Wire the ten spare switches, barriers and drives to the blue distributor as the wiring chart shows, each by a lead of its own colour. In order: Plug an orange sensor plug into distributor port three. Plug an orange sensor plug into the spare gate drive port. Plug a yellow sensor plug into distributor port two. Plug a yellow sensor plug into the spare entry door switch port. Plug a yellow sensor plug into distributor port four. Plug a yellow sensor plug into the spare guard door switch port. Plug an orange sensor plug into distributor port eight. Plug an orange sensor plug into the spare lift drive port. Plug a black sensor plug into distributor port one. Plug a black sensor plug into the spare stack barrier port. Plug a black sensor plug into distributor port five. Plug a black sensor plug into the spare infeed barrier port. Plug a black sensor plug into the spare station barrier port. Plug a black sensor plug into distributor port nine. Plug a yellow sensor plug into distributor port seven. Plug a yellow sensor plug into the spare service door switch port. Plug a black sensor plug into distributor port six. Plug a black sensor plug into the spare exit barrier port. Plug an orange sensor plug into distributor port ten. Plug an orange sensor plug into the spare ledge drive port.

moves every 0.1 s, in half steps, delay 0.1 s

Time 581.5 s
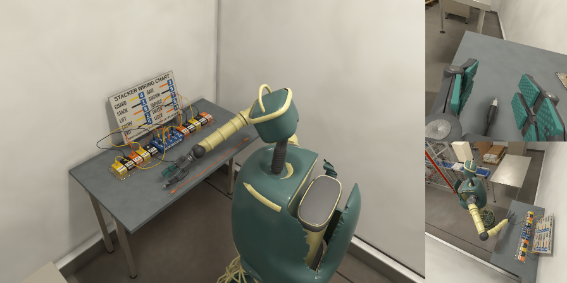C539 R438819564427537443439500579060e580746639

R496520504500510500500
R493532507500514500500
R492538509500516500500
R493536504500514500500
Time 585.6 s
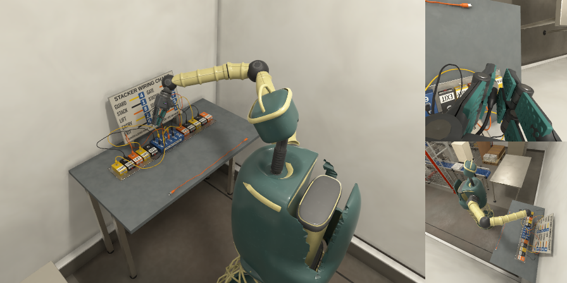C539 R421751607468583455423450462013e559684626

R467414543541458506500e452460466
R466414545541460506500e455464466
R465416549543462507500e457464464
R461424556545468507500
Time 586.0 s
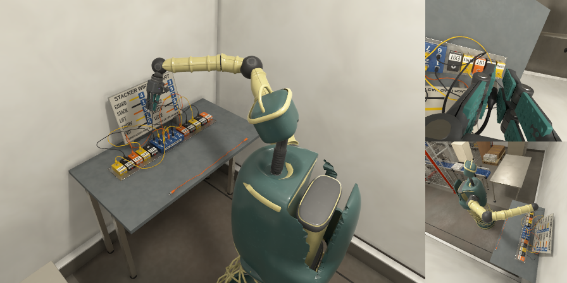C539 R414732618474593473443463427013e549675619

R451444569550488506500
R443470578550510506500
R443506581547528506500e448474459
R453544571538534506500e452488469
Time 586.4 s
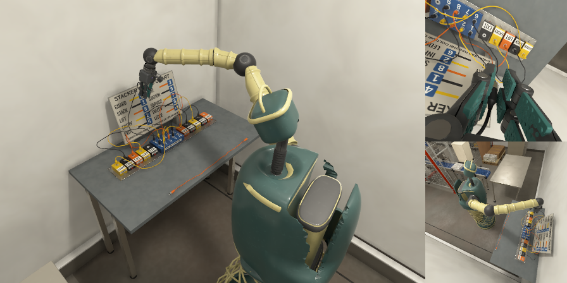C539 R403723633472596505446488417013e539667609

R470586546527526506500e464504485
R486612520516514504500e480518501
R500624503507506501500e488528510
R505626494e491532516
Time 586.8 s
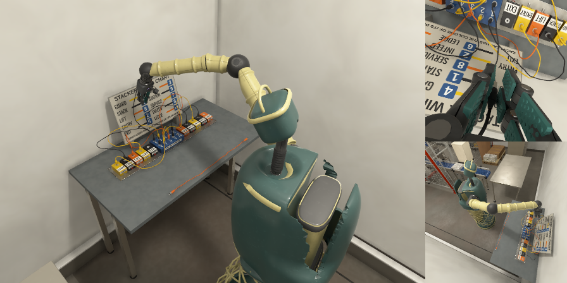C539 R398743642472593525433500426013e531668606

R505626491e489536517
R505624491e483538515
R507624493e482540513
R507624493e481542512
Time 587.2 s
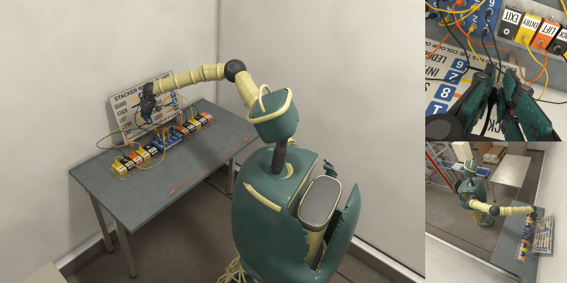C539 R399771641472593526433500426014e528676609

R507622493e475546509
R505616494e475546506
R504602493e476542505
R505582494
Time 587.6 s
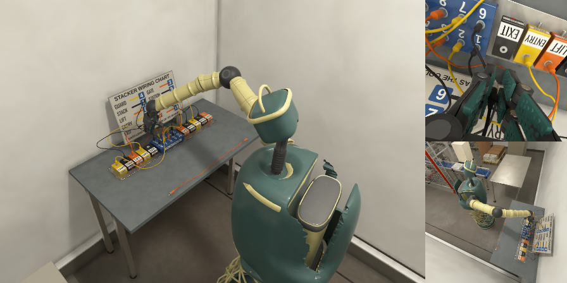C539 R400797640472593526433500426014e522686611

R504558496
R503534497
R503514497
hold
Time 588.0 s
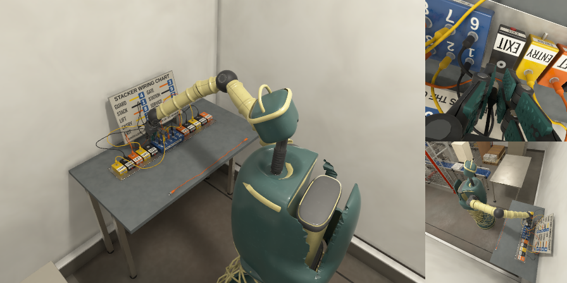C539 R401809639472592526432500426013e518692611

hold
hold
hold
hold
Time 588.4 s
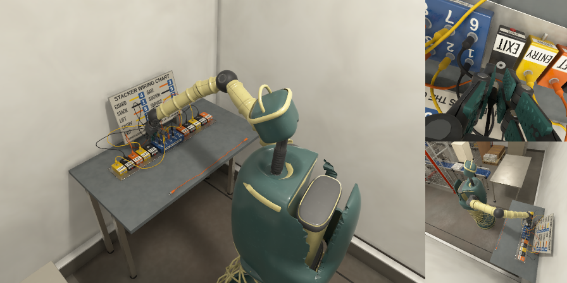C539 R401809639472592526433500426013e518692611

hold
R493522496
R487544493
R489548495e482530499
R496538499
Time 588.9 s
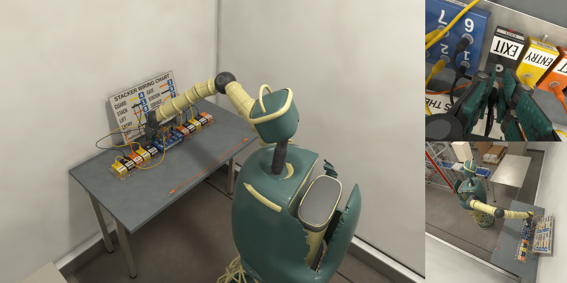C539 R400814638472593526433500426013e515695611

R503526500
R503518497
R500512497499498499500
R499508499497498497500
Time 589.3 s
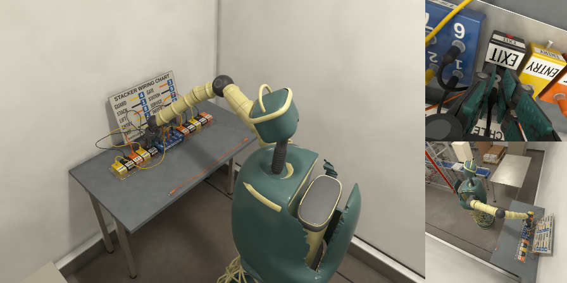C539 R399820638472592526432500426014e513698611

R501502499491500492500
R501502496487500488500
R501502496485500483500
R501504496484500482500
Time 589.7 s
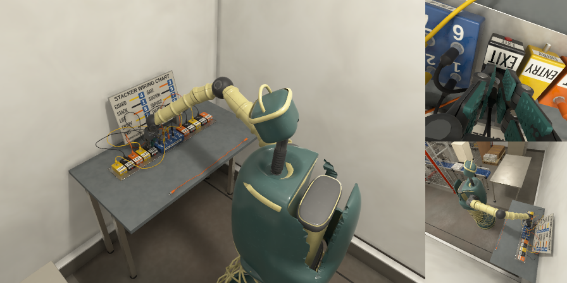C539 R399821638477595521433500426014e513702612

R503508497487500488500
R504512498
R503514500
R500516500
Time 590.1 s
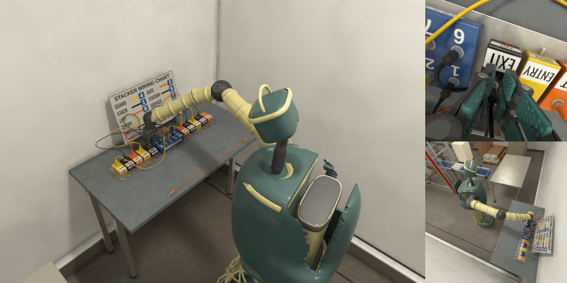C539 R399821638484598514433500426014e512707612

R499520501
R500524503
Re499520504
R501520501
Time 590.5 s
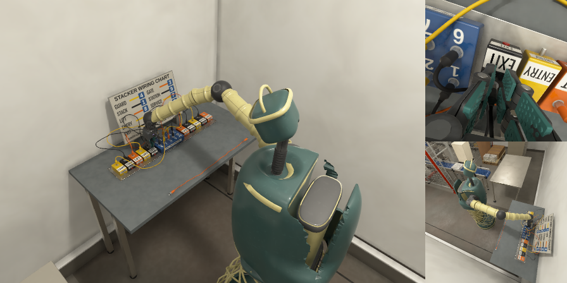C539 R399821638484598514433500426014e512707612

hold
hold
hold
R501508499
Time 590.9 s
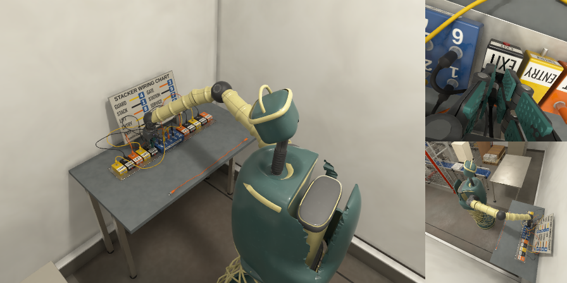C539 R399822638484598513433499426013e512708613

R501502499500500497510
R501500499500500497507
hold
hold
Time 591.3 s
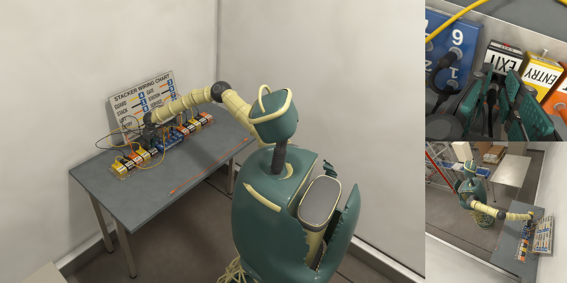C539 R399822638485598513433500426021e512708612

R501496501
R503480500
R503460497
R505430491497502500500e521462504
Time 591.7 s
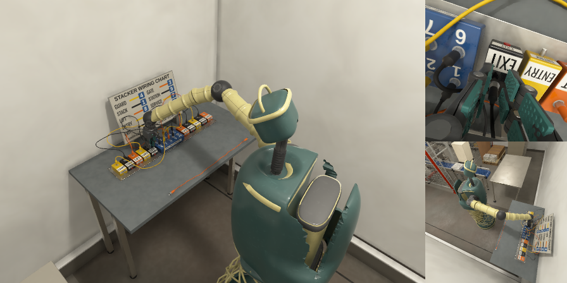C539 R400820638486598513433500426021e512707613

R511412483494504500539e531454508
R526416458480512495500e537458510
R540434428463522493500e546472518
R547456415454528490500e550490525
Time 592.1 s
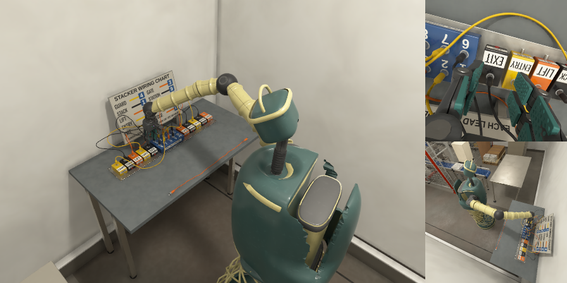C539 R404802631488599504428494431058e519697614

R550474409452532490500e548508531
R548484408449532490500
R550486407447532489500
R548482405447532489500
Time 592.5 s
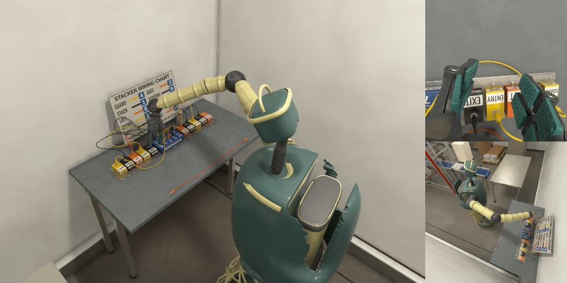C539 R415796612492595471413479455060e530697620

R547484407447532492500e562532536
R548490408449532493500e568542539
R550498409450534492500e572544538
R548510411452538493500e573548536
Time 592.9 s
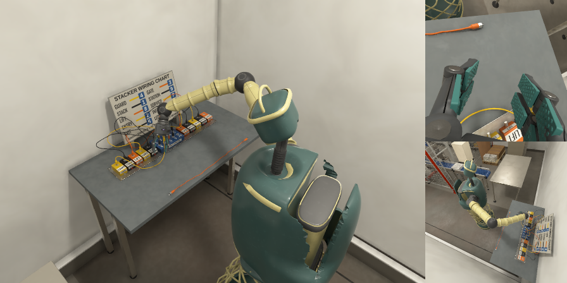C539 R426793592487579441404474486060e543702628

R547522410453540494500e577556535
R546536411456542494500e573564530
R546550414459544494500e573572528
R544564418463548495500e573582525
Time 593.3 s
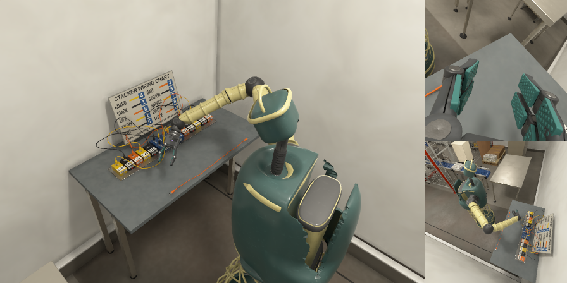C539 R436799573469558425405481524060e559712635

R543572420466548495500
R540570428469544495500
R534562441474540495500
R524544457481530496500
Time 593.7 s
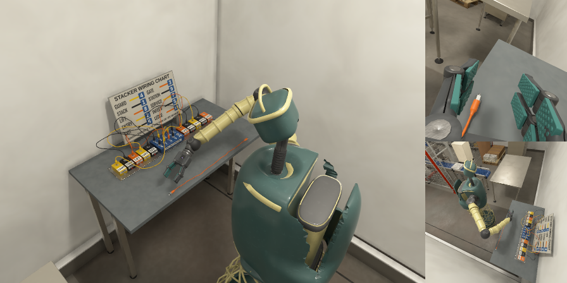C539 R445814557446542427418494557060e572730639

R518530470487520499500
R509516484
R503506494
hold
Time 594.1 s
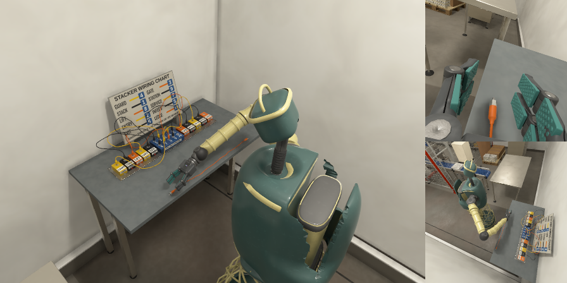C539 R448819552438538431426500567060e579742639

hold
R497510500500498500462
R493522504500496500500
R490534507500492500500
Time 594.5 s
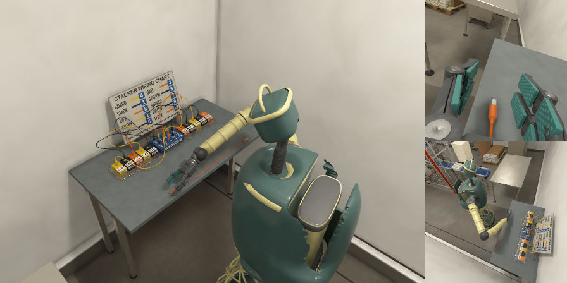C539 R447821552439537431425500566052e578743639

R489540509500490500500
R490538505
R494530503500498500500
R499524501500498500500
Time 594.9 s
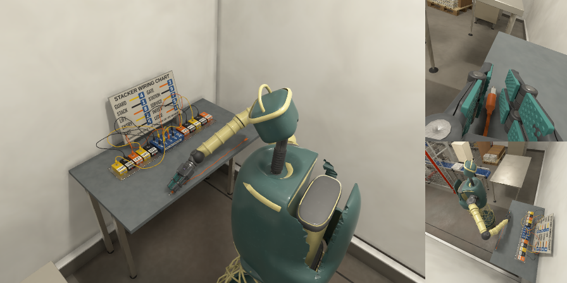C539 R445829554442537427422500562022e574748639

R499518499
R499512499
hold
hold
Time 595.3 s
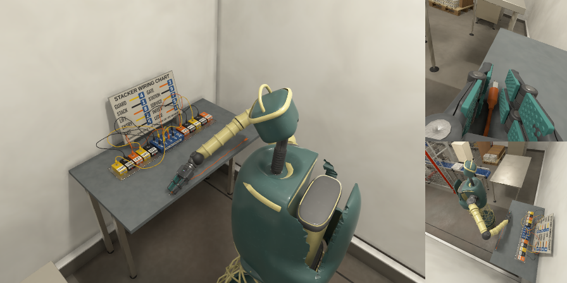C539 R445832554443537427421500562022e573750638

R500502500500500500478
hold
hold
hold
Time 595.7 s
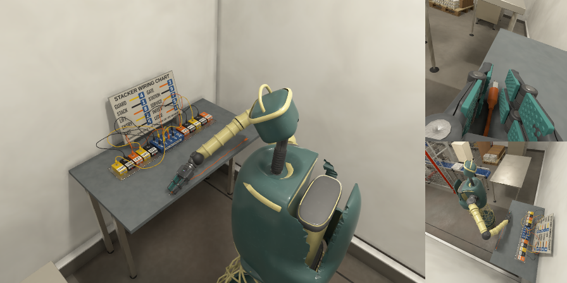C539 R445832554443537427421500562022e573751638

hold
hold
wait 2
R506486505
R513468515e523474505
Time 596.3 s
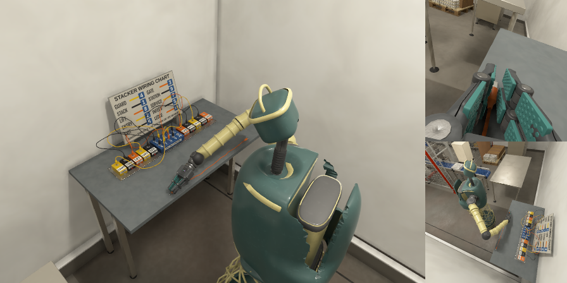C539 R445832554443537427421500562014e573751638

R521444528503500500500e537452507
R524428542506498500500e541438506
R519436553514492497500e531426505
R510450565523486497500
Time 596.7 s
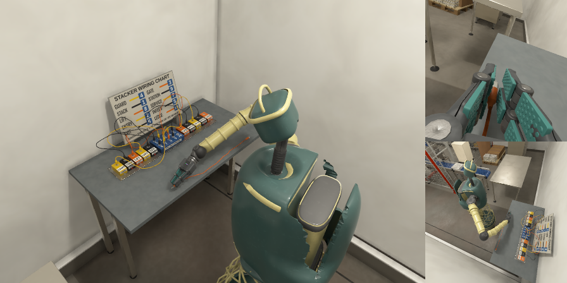C539 R448823559442538428422499562014e580741640

R505458571527484498500
R499462579534480496500
R497466585541478495500
R496466595547476494500e473404485
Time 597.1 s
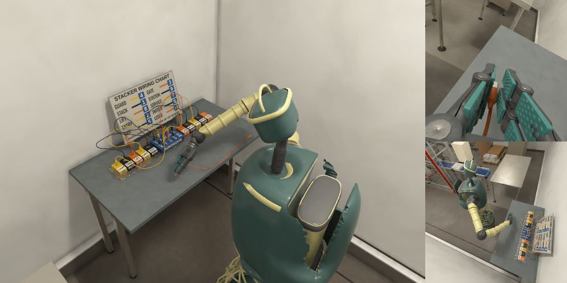C539 R451812576451553431415488551014e582724639

R495464605549472494500e473410482
R495462611552472494500e465410478
R495460611554472493500e465412476
R493460609555472494500
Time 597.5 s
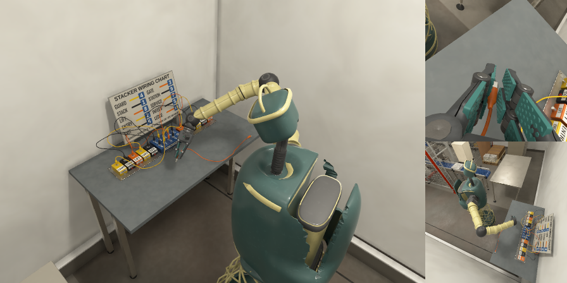C539 R450804598465576446407476527014e577705636

R493458609555472494500
R495458611552472494500e468434473
R495458613552472494500e471440473
R495460613554472496500e471444473
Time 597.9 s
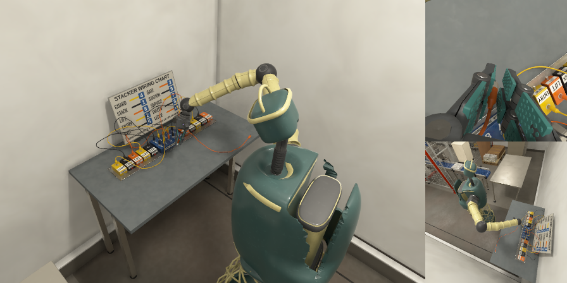C539 R449797619475592469404474501014e571690630

R493458612554472496500e472446471
R493468609554470496500e474458475
R493484609551468496500e474474484
R493518603544462497500e476500496
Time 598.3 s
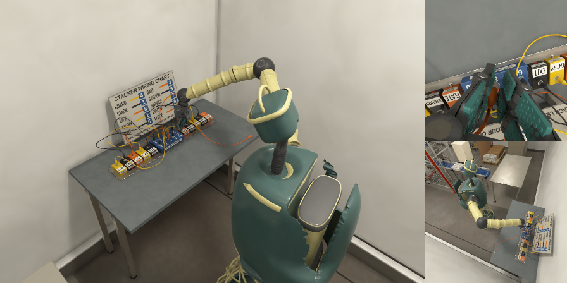C539 R448788647480598505407483467014e566680625

R496556595534456499500e482530510
R495578581524458501500e486550520
R496580562517462500500e488556522
R498566542513470501500e492548517
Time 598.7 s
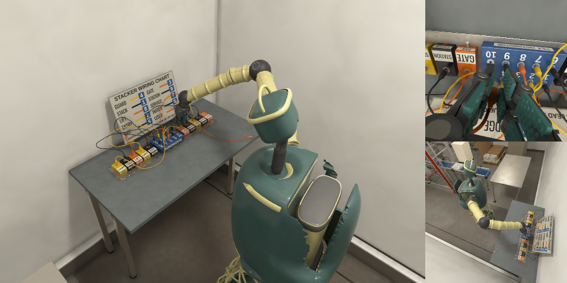C539 R446798667476594523421495438014e562685627

R499546527510480501500e498534511
R499524513506488500500
hold
hold
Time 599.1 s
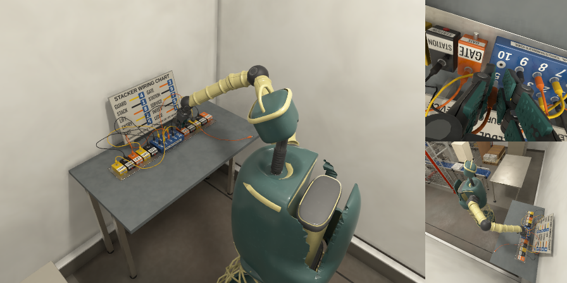C539 R446809674472593525433500426014e560693630

hold
hold
R499502499
R493520496
R488540492
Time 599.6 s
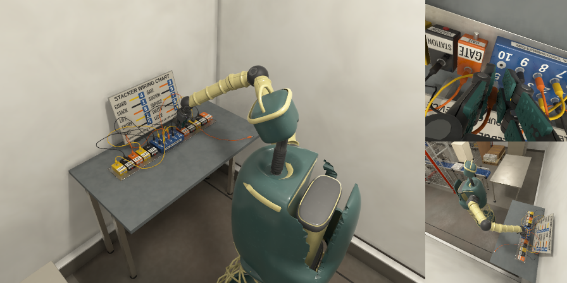C539 R446809674472593525433500426014e560694630

R490544493
R497538497
R501526499
R503518497
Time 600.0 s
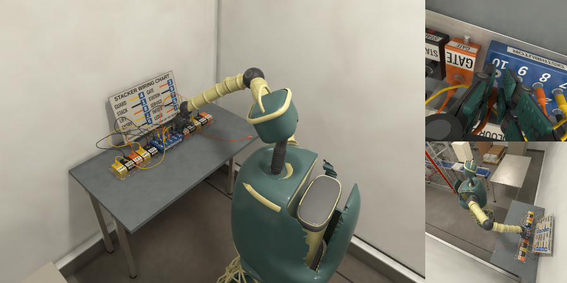C539 R444818674472593525433500426014e555697630

R500510497499500499500
R500506497497500497500e503514506
R501502499493500493500
R501502499487500488500
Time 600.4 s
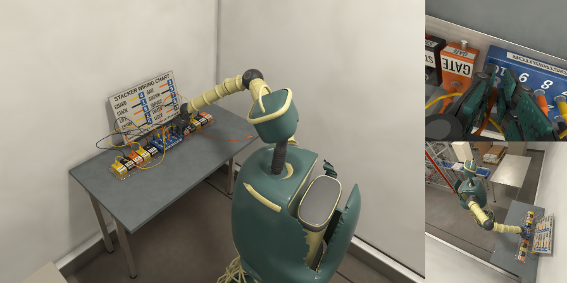C539 R444821673473593524433500426014e554699630

R501502496484500482500
R501504496484500482500
R501508496490500488500
R503512497
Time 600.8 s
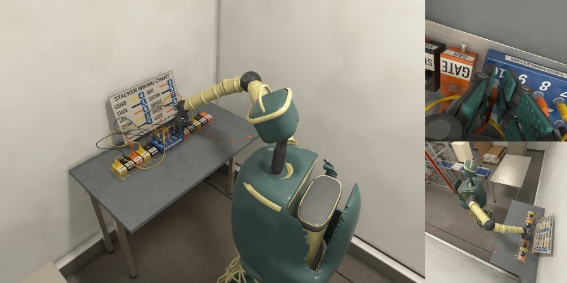C539 R444820673483597515433500426014e551703631

R503514500497500497500
R501514501
R501520501
R501524501
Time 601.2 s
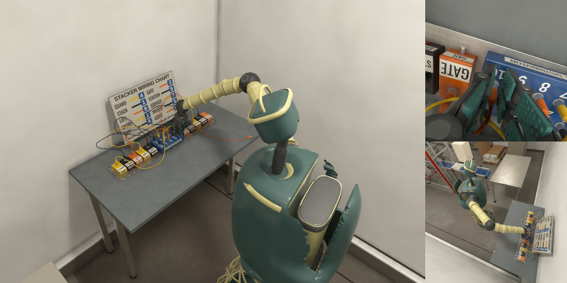C539 R444821673485598513433500426013e550704631

hold
R503516500
hold
hold
R503508500
